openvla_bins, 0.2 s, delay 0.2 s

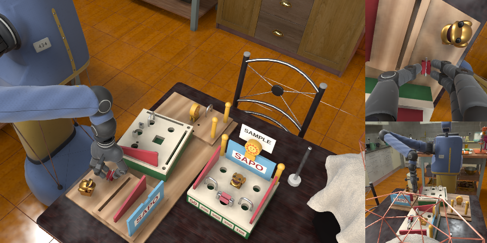R -266 187 1297, -8 66 74, -96 -25 12, 20, tips 0 -22 177, 15 21 178, -15 21 178. Base. Camera 1139, 3 -67 -74

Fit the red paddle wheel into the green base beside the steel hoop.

128 127 126 128 128 128 7 128 128 128 128 128 128 128 128 128 128 128 128
